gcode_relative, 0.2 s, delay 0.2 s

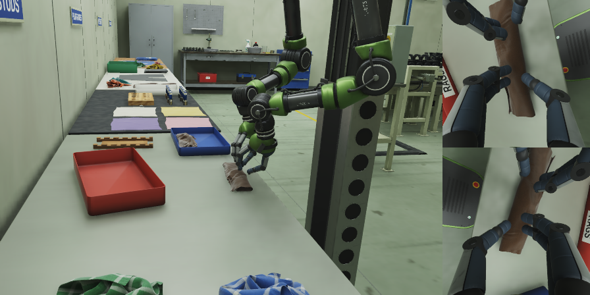R 256 -48 870, 34 40 -85, 82 33 47, 17, tips 0 -17 146, 12 16 147, -12 16 147. L 265 42 870, 34 -40 -85, -81 33 -48, 17, tips 0 17 145, 12 -16 147, -12 -16 147. Base. Camera 637 1257 1316, -22 -93 -29, -98 21 4

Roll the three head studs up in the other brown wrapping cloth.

T1 G91 G1 X1.0 Y0.0 Z-6.1
T2 G91 G1 X0.9 Y0.1 Z-6.2 A0.0 B0.0 C0.0 S16.5
